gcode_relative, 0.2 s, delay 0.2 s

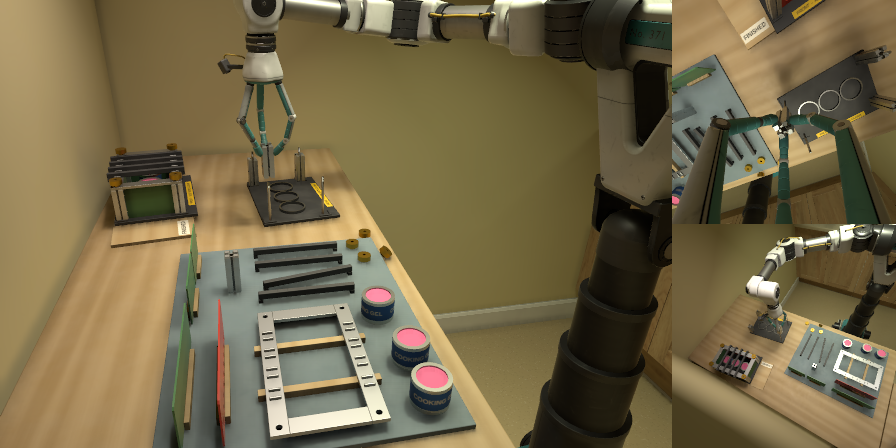R 526 -490 181, 0 0 -100, -86 -51 0, 22, tips 0 -17 199, 13 8 199, -17 10 199. Base. Camera 683 558 521, -26 -86 -44, -96 28 1

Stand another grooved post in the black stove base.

G91 G1 X-0.8 Y-0.7 Z-4.0 A0.3 B0.1 C0.0 S7.1
